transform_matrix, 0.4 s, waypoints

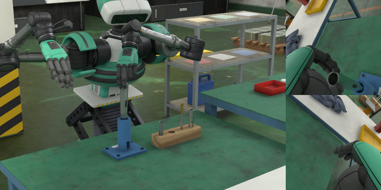R 407 -469 1101, 0 0 -100, 100 0 0, 96, tips 15 -12 123, 21 106 124, 4 106 125, -13 107 122, -28 104 102. L 403 -207 1040, 0 0 -100, -70 71 0, 22, tips 16 -27 124, 24 -63 126, 6 -66 125, -11 -43 56, -22 -42 51. Camera 1819 -1198 1534, -76 58 -30, 61 79 0
right matrix: 0.000 1.000 -0.001 0.407 1.000 0.000 0.000 -0.469 0.000 -0.001 -1.000 1.101; gripper: 0.096; thumb: 0.015 -0.012 0.123; index: 0.021 0.106 0.124; middle: 0.004 0.106 0.125; ring: -0.013 0.107 0.122; little: -0.028 0.104 0.102
left matrix: -0.714 -0.700 0.001 0.403 -0.700 0.714 -0.001 -0.207 0.000 -0.002 -1.000 1.040; gripper: 0.022; thumb: 0.016 -0.027 0.124; index: 0.024 -0.063 0.126; middle: 0.006 -0.066 0.125; ring: -0.011 -0.043 0.056; little: -0.022 -0.042 0.051

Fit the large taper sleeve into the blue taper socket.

right matrix: -0.001 1.000 -0.001 0.407 1.000 0.001 0.000 -0.469 0.000 -0.001 -1.000 1.102
left matrix: -0.714 -0.700 0.002 0.403 -0.700 0.714 -0.002 -0.207 0.000 -0.003 -1.000 1.030; gripper: 0.008; thumb: 0.018 -0.047 0.118; index: 0.022 -0.052 0.122; middle: 0.006 -0.057 0.122
